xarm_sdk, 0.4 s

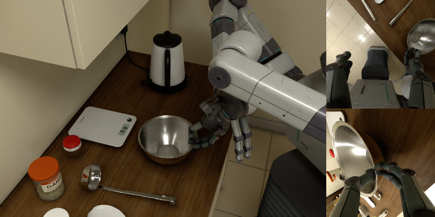R 452 -248 972, 52 -27 -81, -71 38 -59, 0, tips 0 -8 145, 12 8 146, -12 9 146. L 489 -41 1217, 0 0 -100, 0 -100 0, 126, tips 0 75 145, 12 -74 147, -12 -74 147. Camera 880 437 1830, -31 -68 -66, -91 42 -1
right.set_servo_cartesian([452.0, -248.5, 971.9, -143.9, 0.1, -117.8])
right.set_gripper_position(0)
right.move_thumb(0.0, -8.0, 144.6)
right.move_index(11.5, 8.4, 146.2)
right.move_middle(-11.5, 8.9, 146.4)
left.set_servo_cartesian([489.2, -40.8, 1217.1, -179.9, 0.1, 0.1])
left.set_gripper_position(850)
left.move_thumb(0.0, 75.1, 145.4)
left.move_index(11.5, -74.0, 146.6)
left.move_middle(-11.5, -74.0, 146.6)

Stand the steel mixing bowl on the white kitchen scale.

right.set_servo_cartesian([451.8, -248.3, 996.4, -143.7, 0.2, -117.8])
right.move_thumb(0.0, 13.5, 132.0)
right.move_index(11.5, -9.9, 136.8)
right.move_middle(-11.5, -10.0, 137.4)
left.set_servo_cartesian([489.0, -40.7, 1217.2, -180.0, 0.0, 0.1])
